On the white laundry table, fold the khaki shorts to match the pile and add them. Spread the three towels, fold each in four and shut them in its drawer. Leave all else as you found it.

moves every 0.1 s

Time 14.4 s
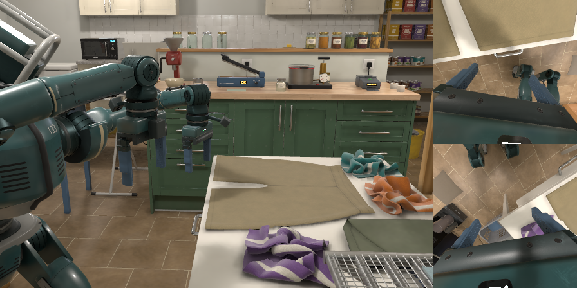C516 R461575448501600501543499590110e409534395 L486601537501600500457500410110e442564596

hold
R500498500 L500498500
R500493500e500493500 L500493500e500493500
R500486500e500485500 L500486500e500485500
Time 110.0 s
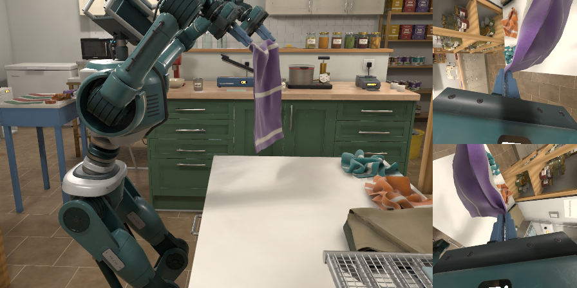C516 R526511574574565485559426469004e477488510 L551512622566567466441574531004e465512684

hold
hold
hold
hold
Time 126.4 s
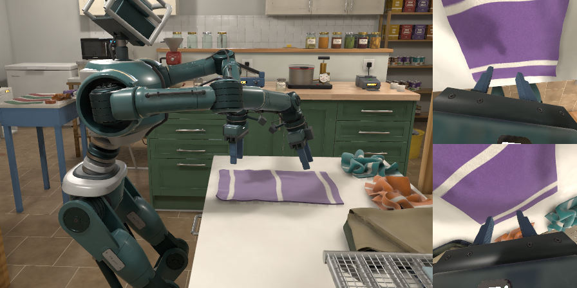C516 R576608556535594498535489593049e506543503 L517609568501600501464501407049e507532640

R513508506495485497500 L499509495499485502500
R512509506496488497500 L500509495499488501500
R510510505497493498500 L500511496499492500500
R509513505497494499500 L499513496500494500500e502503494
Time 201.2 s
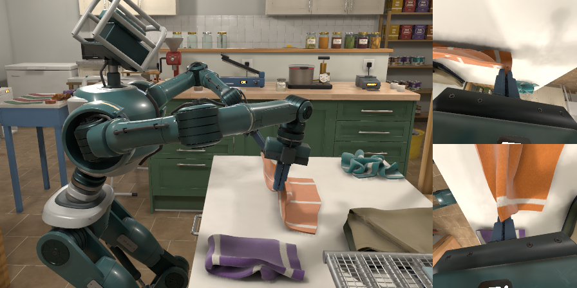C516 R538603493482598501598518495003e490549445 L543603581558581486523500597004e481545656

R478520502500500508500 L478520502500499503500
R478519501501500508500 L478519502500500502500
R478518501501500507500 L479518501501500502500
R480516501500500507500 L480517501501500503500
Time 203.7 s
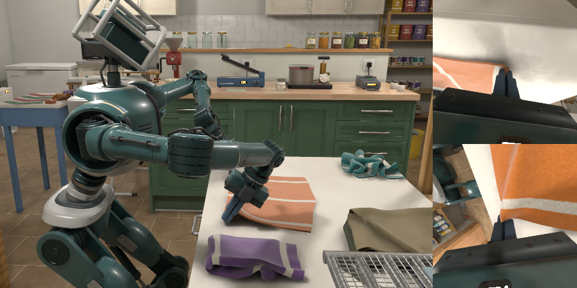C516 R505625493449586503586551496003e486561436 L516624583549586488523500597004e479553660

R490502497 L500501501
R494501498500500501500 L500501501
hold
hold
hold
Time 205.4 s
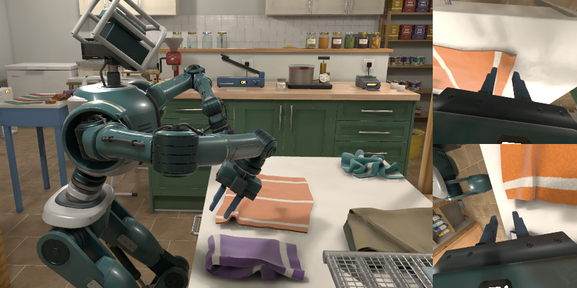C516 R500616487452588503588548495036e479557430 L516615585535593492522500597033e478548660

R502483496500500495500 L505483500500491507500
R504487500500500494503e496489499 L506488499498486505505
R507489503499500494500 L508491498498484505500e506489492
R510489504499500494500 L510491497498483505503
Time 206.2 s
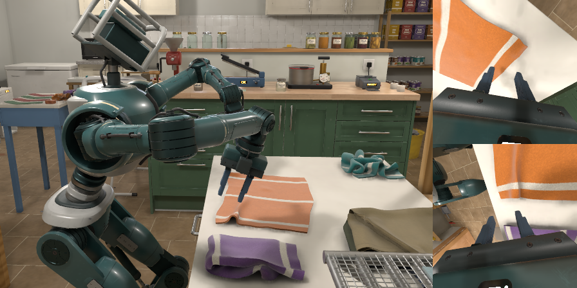C516 R509606489469595502595531495047e478550430 L525607582522598499475507597044e484541651

R515494506499500494500 L513496493497484505500
R514495506499499494503 L512497494498484505505
R514497506500500494500 L511497494498484504500
R513499506500500494500 L511497493498484504500e508495488
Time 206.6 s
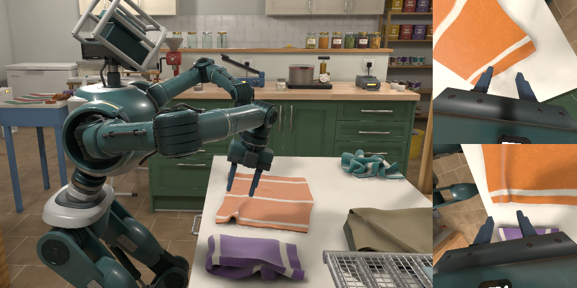C516 R515604492478597501597522495050e481549433 L530605579515599499451508587049e488540646

R512500505500501495500 L510498494498484503500e507495488
R511500505500502496500 L510499495499484502500e506497490
R510500505499502496500 L510499495499485502500e507498489
R510500505499502496500 L509499495499485503500
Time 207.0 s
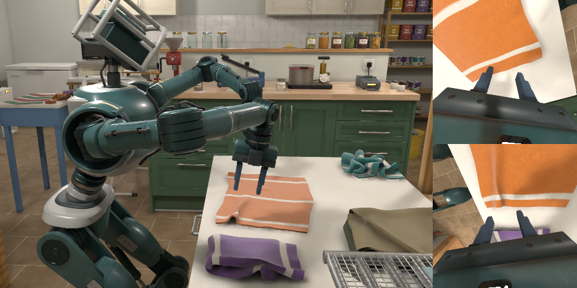C516 R520604494484599501598516492050e482548435 L534605576510599500432507573049e492538641

R510500505500503496500 L509499495499485503500
R510500506500503496500 L509499494499484502500
R510500506500502496500 L509499494500485502500
R510500506500502496500 L509499494500485502500
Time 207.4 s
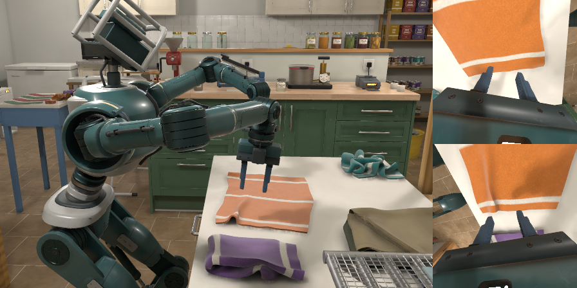C516 R525604497490599501599510488050e484547437 L538604574506600501416504554049e495538636

R510500505499502496500 L509499493499485502500
R510500505499502496500 L508500493499485502503e505498489
R509500506500502496500 L508500494499484502500e504497489
R509500506500502496500 L508499494499484502500
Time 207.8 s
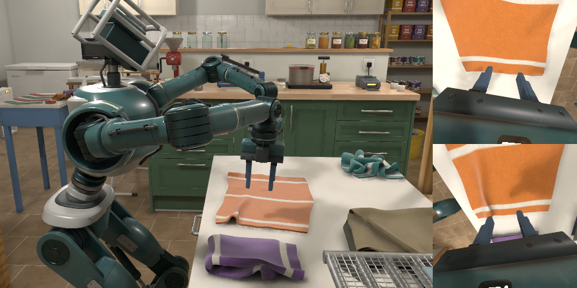C516 R529604499496600501599504485050e486547439 L542604571502600501405502532052e497538631

R510500506500502496500 L508499493499485502500
R508500505499502497500 L507500494499487502500
R504501503 L503500497499493501500
R501500501500501499500
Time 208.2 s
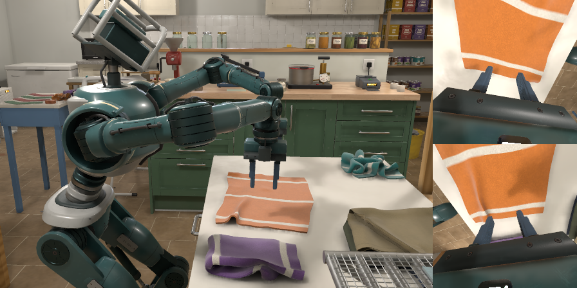C516 R532604501499600500598501482050e487546442 L544604569500600500402500518052e499538628

L500500500500500500500
hold
hold
R499511500495501501500 L499511500
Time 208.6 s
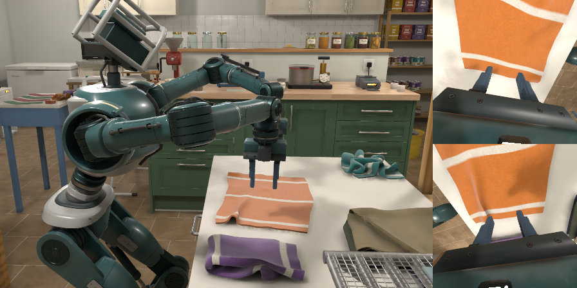C516 R532605501500600499598500482050e487546441 L544605569500600500402500518052e499538628

R499523500491502502500e510500515 L498523499
R499527501489503502500 L498528499500501500500
R499525501489503502500 L498527498e504508498
R498525501489503502500 L498526498500501500500
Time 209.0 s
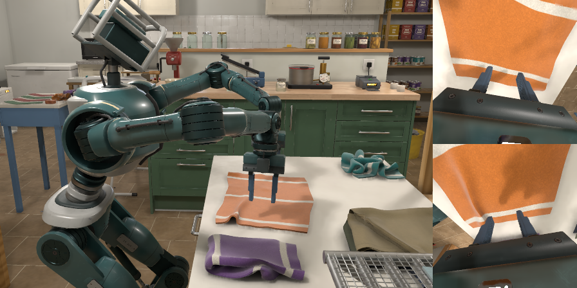C516 R531616502496598483597500478050e492547449 L543617568500600500402500519052e501543628

R499524500489502502500 L498524498
R499515500 L498516499
R499504500498501500500
hold
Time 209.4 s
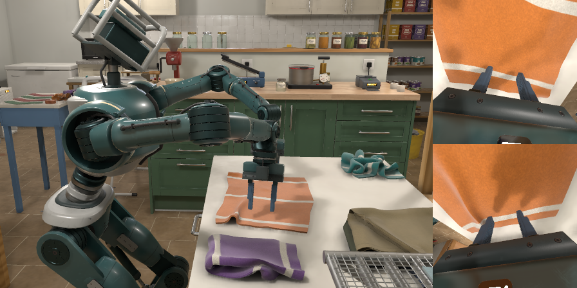C516 R530621501494597475597500475050e495550454 L542622567500600500402500519052e502546627

hold
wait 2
R500504500 L500504500
R500508500 L500508500
R500510500 L500510500
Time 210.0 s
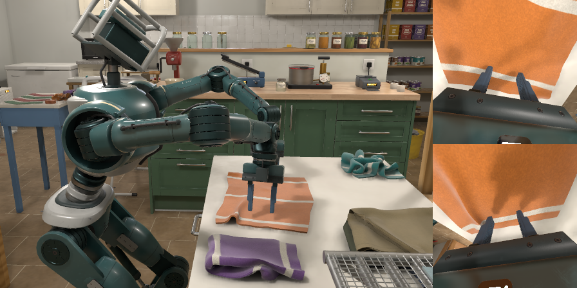C516 R530623501494597475597500475050e495551454 L542624567500600500402500519052e502547627

R501509500 L500509500
R500509500 L500509500
R500509500 L500509500
R500506501
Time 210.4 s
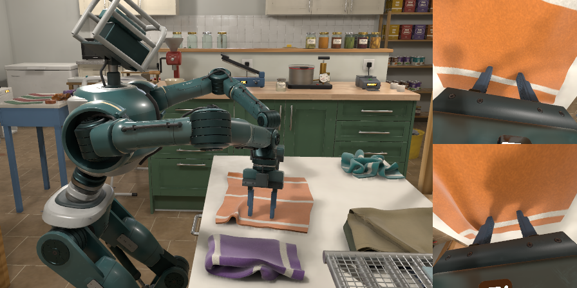C516 R531627501494597475597500475050e496552455 L543627567500600500402500519052e503549627

L500503500500500500497
hold
hold
hold
hold
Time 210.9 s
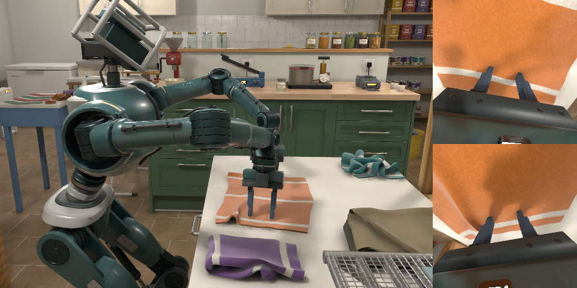C516 R531627502494597474597499475050e496553455 L543627567500600500402500519050e503549627

R500503500501500501495 L500503500500500501495
hold
hold
hold
R500503500500500500493 L500503500500501500493
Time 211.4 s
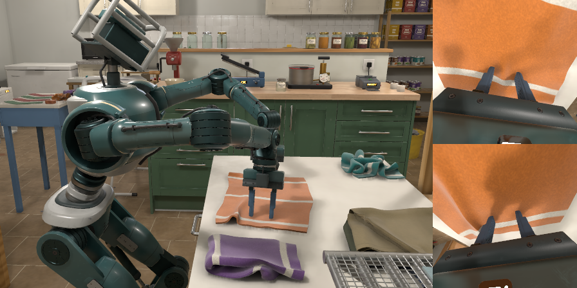C516 R531627502494597475597500475045e496553455 L543627567500600500402500519045e503549627

hold
R499503500
hold
R499503500500500501494 L500503501500500500494
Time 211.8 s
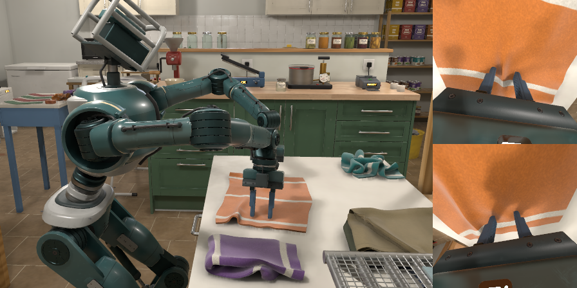C516 R531627502494597475597500475034e496553455 L543627567500600500402500520034e503549627

hold
R500503500
hold
R500503500500499500493 L500503501500500501493
hold
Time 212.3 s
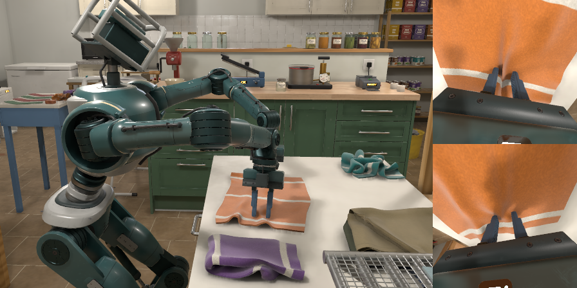C516 R531627502494597475597500476026e496553455 L543627567500600499402500520026e503549627

hold
hold
R500503500500500501493 L500503500501500500493
hold
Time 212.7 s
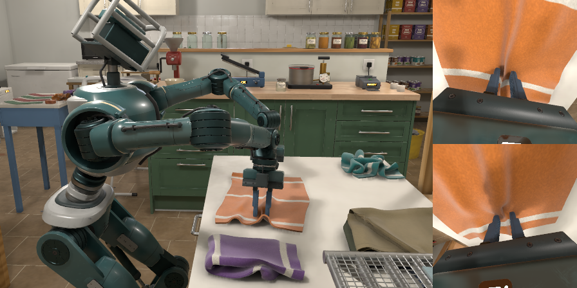C516 R531627502494597475597500476019e496553455 L543627567500600500402500520019e503549627

hold
R499503500500500500500
R499503500500500500493 L500502501500500501493
hold
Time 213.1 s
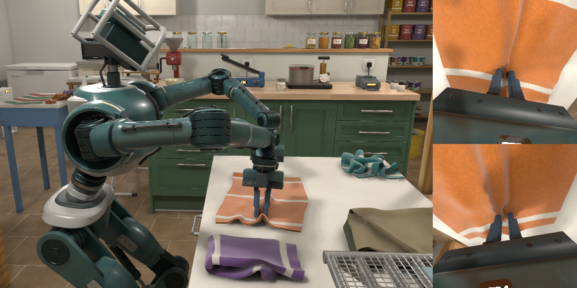C516 R531627502494597475597500476013e496553455 L543627567500600500402500520013e503549627

hold
hold
R500503499500500500495 L500503500500500500495
hold
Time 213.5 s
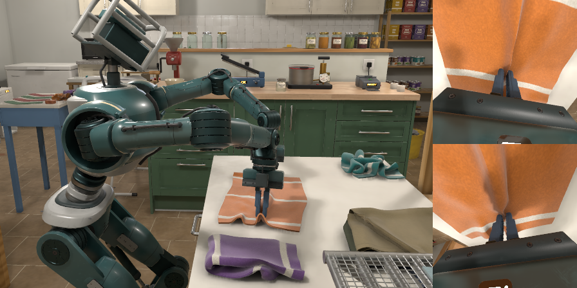C516 R531627502494597475597499476008e496553455 L543627567500600500402500520007e503549627

hold
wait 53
R500492499500499501500 L500491501500499500500e498492500
R500482499500497501500 L500480501
R500476500500496500495 L500474500500499500495
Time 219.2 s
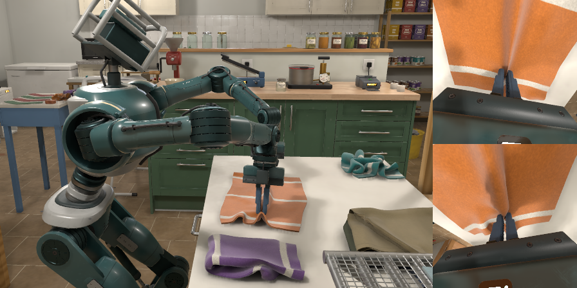C516 R531623501494597475598500478006e495551454 L543623568500600500402500519007e502546627

R500475500500496500500 L499474500
R500472500 L500472500
R500470500 L500470500e495486500
R500469500 L501468500e494484499
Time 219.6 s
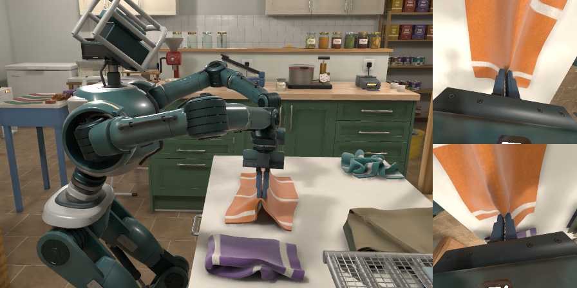C516 R531611502495597475598500481004e494545453 L543611568500600500402500518004e500541628

R500469499 L501469500e495486499
R500472500 L500473500e496489499
R501478500500499500500 L499478500500499500500
R504484500500494500500 L497484500500494500500
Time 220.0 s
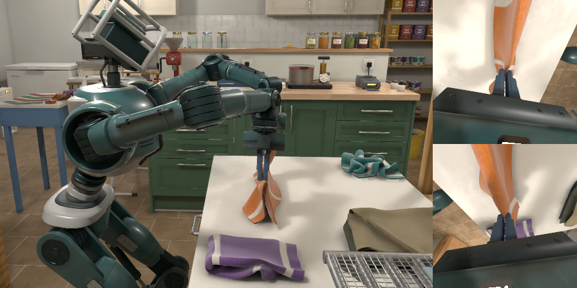C516 R531599501495597475598500482004e492540453 L542598568500600500402500518004e498536628

R509488500500489500500 L494488501500489500500
R514490500499487500500 L488490501500487500500
R518492500500487500500 L484492502500487500500
R520494501500486500500 L483495502500487501500
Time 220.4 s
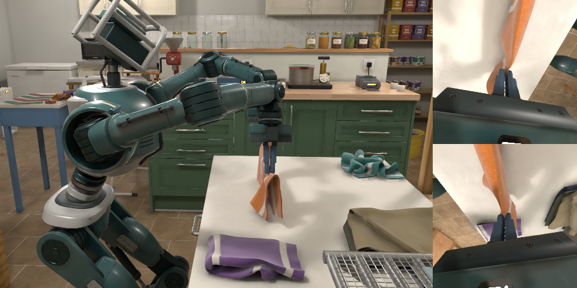C516 R536594501500597474600500500004e492539455 L537594568500600500400500500004e495532630

R519497501500486500500 L484496501500486501500e492491505
R518499501500487500500 L485498500500486500500
R517500502500487500500 L486499499500487500500
R516500504500487500500 L487500499500487500500
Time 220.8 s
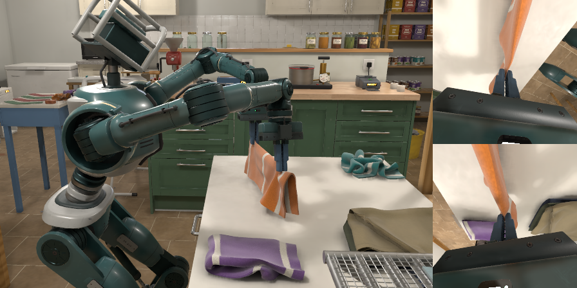C516 R544593502505597475598501520004e494540459 L531593568500600500402500480004e492529632

R516500505500487500500 L487501498500487500500
R516500506500487500500 L486500496500487501500
R516500506500487499500 L486500495500487501500
R516500507500486499500 L487500494500487500500
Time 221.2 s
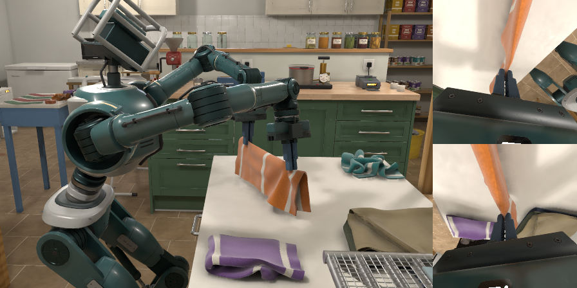C516 R552593505510597476592500539004e496541463 L525593566500600500408500461004e491527633

R515500508500487500500 L487500493501487500500e496490496
R515500509500487500500 L488500493500487500500
R515501509500487500500 L488500492500487500500
R514500510500487500500 L489500492500487501500
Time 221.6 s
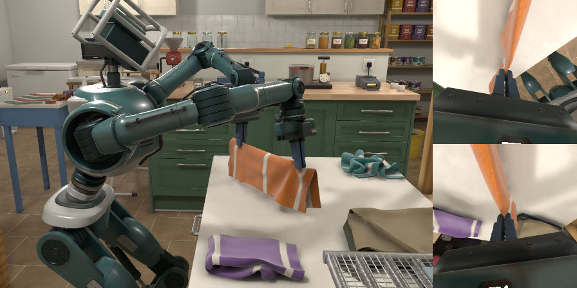C516 R558593508514597478583501556004e498542467 L519593563500600500418500443004e489524631

R513500510500487500500 L490500492500487501500
R512500510501487500500 L491500492500487500500
R511500510501487500500 L493500492500487500500
R511500511500486499500 L494500491500487500500e498492491
